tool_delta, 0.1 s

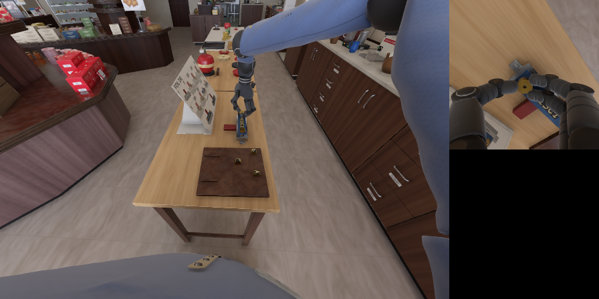R 96 496 733, 0 100 0, 66 0 -75, 16, tips 0 -22 158, 15 17 160, -15 16 160. Camera 1369, 0 74 67, 100 0 0

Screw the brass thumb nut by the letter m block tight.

R499500500499500550485t500506497i500494498m500496498
